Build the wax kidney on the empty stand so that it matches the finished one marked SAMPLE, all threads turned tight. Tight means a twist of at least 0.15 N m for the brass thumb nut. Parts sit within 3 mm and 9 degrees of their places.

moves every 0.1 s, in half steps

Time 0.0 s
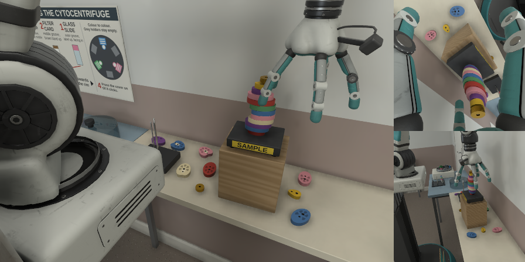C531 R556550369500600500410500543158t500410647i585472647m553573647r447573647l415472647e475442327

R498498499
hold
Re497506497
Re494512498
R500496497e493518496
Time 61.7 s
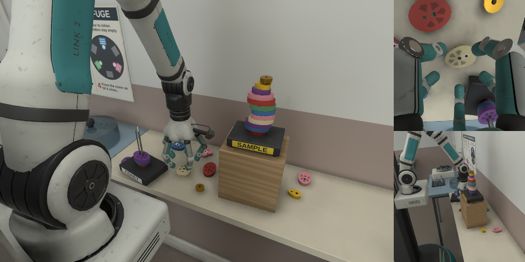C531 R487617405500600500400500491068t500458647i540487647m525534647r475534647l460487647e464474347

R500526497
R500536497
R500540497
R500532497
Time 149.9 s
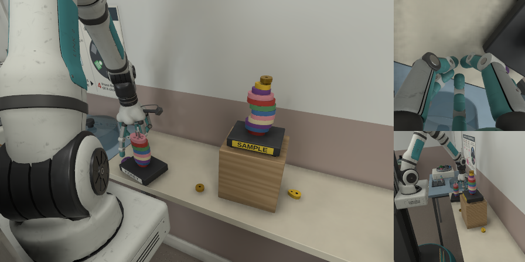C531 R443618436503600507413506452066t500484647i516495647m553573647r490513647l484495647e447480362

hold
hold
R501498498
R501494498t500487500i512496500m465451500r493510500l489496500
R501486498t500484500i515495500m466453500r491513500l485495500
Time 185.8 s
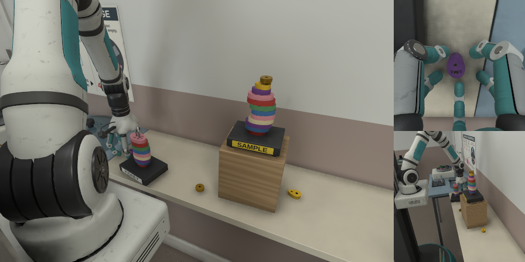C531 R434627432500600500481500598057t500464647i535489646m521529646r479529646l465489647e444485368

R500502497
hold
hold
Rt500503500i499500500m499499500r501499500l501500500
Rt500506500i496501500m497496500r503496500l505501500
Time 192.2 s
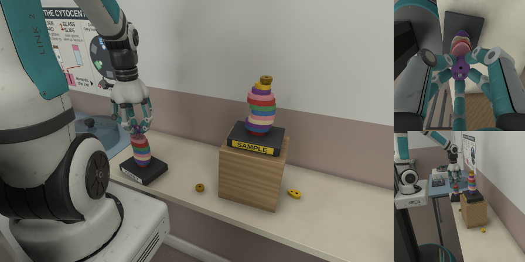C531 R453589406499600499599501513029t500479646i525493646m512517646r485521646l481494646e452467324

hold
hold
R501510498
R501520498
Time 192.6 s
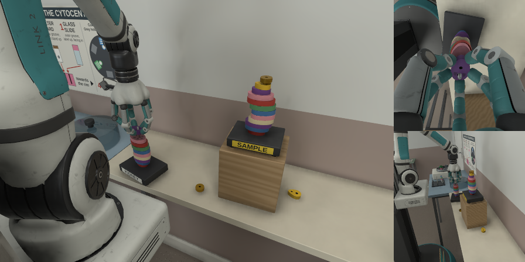C531 R453589406499600499599501513029t500479646i525493646m512517646r485521646l481494646e452467324

R501520498500498500500r509484491
R501514498
hold
hold
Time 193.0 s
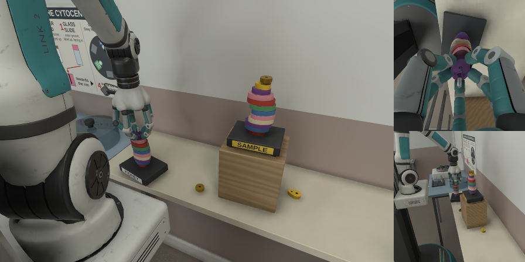C531 R453593406499600499599501514029t500479646i525493646m512517646r485521646l481494646e452468327

hold
Rt500507497i491501496m494493496r505492496l508503496
Rt500501500i499500500m500499500r500499500l501500500
Rt500499500i501500500m500501500r500501500l499500500
Rm500501500
Rt500499499m500500499r500500499l499500499
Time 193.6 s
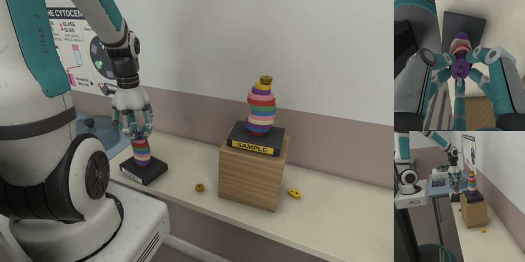C531 R453593406499600499599501514033t500477647i527492647m513519647r485523647l480493647e452468327

R501498498i500499499m500501499r499500499
R503484497t500495500i504498500m503504500r497504500l495499500
R503468497t500490500i508496500m505507500r495506500l491497500
R500454497t500492500i507497500r496505500
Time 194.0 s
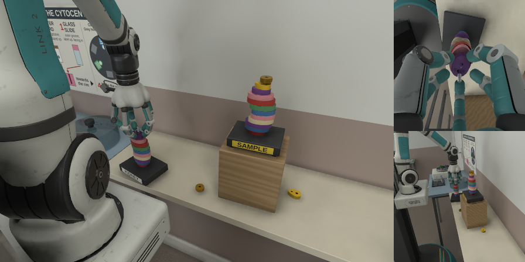C531 R453591406499600499599501514038t500474646i529491646m515521646r483524646l477493646e452467324

R500448497t500496500i503499500r498501500
R501458498i499500500r500499500
R501472498i497501500r501498500
R501486498
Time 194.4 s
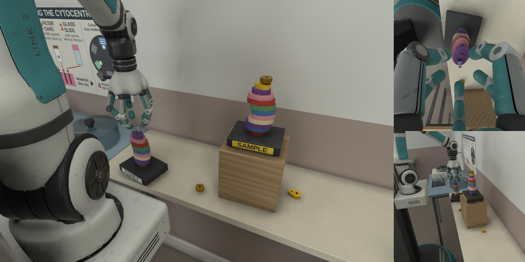C531 R453582406499600499599501514049t500468646i533489646m518526646r480527646l470490646e452467319

Ri497501500
Rt500501500
hold
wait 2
Rt500515500i492503501m495493501r492511501l508503501
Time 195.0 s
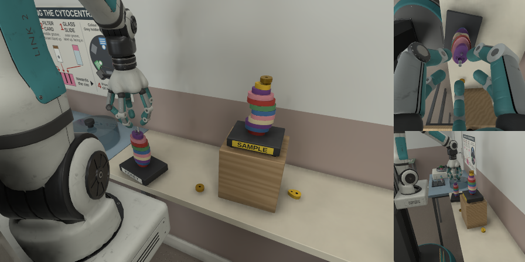C531 R453581406499600499599501514047t500469647i530490646m518526646r481526646l470490646e452467319

hold
Ri492503501m495493501r492511501l508503501
Ri490503500m494492500r492511500l509503500
Ri492502499m495493499r493511499l508502499
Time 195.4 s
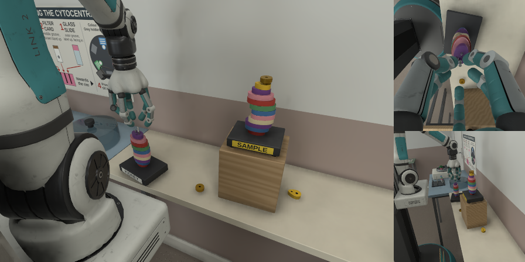C531 R453581406499600499599501514042t500483646i519494648m512517648r471540647l481494648e452467319

hold
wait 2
Rr499500500
hold
hold
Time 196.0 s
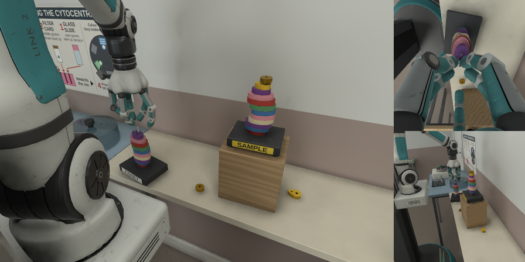C531 R453581406499600499599501514044t500484646i515495647m509513647r466546646l485495647e452467319

R519496490
R538494480500502500500
R564492467500504500500
R587488458500508500500
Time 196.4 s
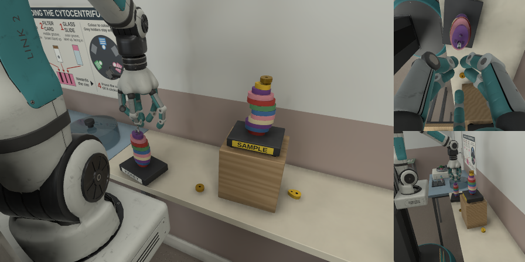C531 R460580402499600499599501513044t500484646i515495647m509513647r466546646l485495647e452467315

R605486450500512500500
R613486443500516500500
R612486438502520501500
R609486435502524501500
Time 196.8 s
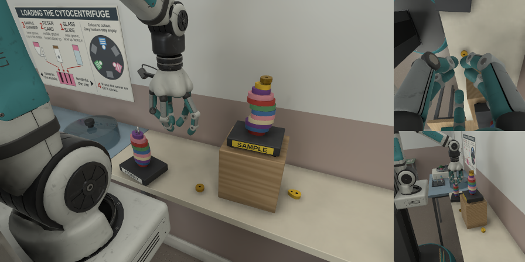C531 R486577389497600500600503499044t500484646i515495647m509513647r466546646l485495647e449467308

R606486432501528498500
R602488429500530497500
R598490423500530500500
R595490418500530500500
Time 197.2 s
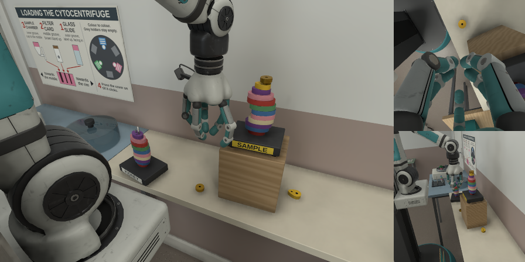C531 R508575373496600502597504477044t500484646i515495647m509513647r466546646l485495647e445467308

R590490414500532500500
R587492411501534498500
R588496414501538498500
R589502418500540500500
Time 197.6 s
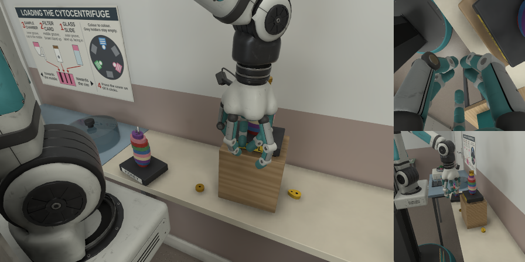C531 R526573355497600505588505453044t500484646i515495647m509513647r466546646l485495647e445467312

R593508429500544500500
R597514443500550500500
R598522464498554499500
R597530487500556497500
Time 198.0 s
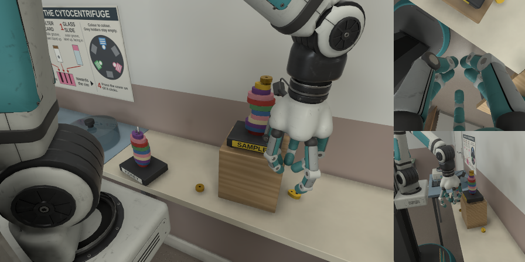C531 R547577344498600506565506424044t500484646i515495647m509513647r466546646l485495647e459467317

R593538510501558498500
R589544528501560498500
R579548546503562497500
R570550556503562497500
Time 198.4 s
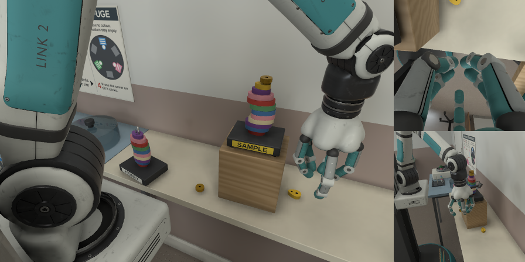C531 R565587351502600508525507404044t500484646i515495647m509513647r466546646l485495647e478471322

R558552564503562497500
R549554572501560496500
R538556579501560496500
R530560580503560497500
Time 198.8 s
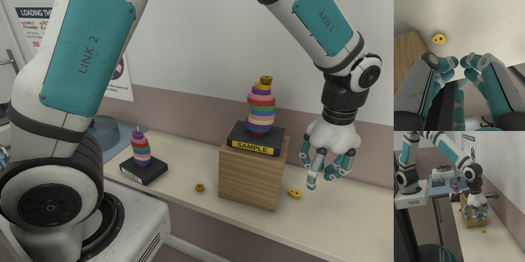C531 R575599366506600506481507402044t500484646i515495647m509513647r466546646l485495647e492478330

R522564576503556497500
R516566568501548496500
R509562555501536498500
R503554537501524498500
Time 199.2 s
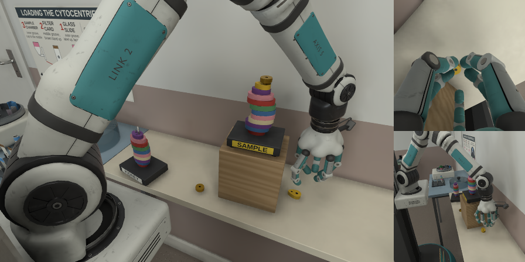C531 R579613379509600504451508413044t500484646i515495647m509513647r466546646l485495647e501486340

R500542518501514498500
R499528507501506498500
R499512502
hold
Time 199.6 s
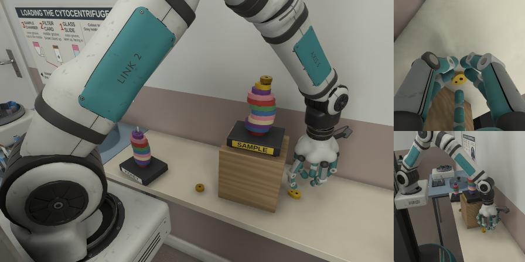C531 R579618381510599504447509415044t500484646i515495647m509513647r466546646l485495647e504489342

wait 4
R497498500
hold
hold
hold
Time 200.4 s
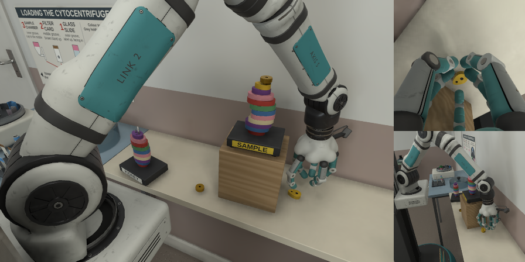C531 R579618381510599504447509415044t500484646i515495647m509513647r466546646l485495647e504489343

R498512499
R498524499
R498528499
R498522499
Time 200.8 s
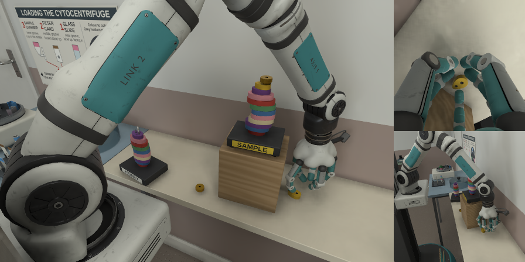C531 R579622381510599504447509415044t500484646i515495647m509513647r466546646l485495647e506491344

R498514499
R501504498
R511504493r500501502
R520504488
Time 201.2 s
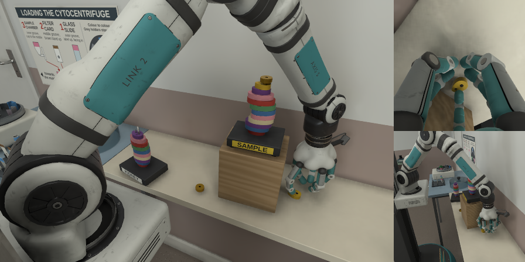C531 R579624381509600504447508415044t500484646i515495647m509513647r466546646l485495647e507493344

R522504487r501501503
R517506489r502502502
R509506492
R501504496r502503501
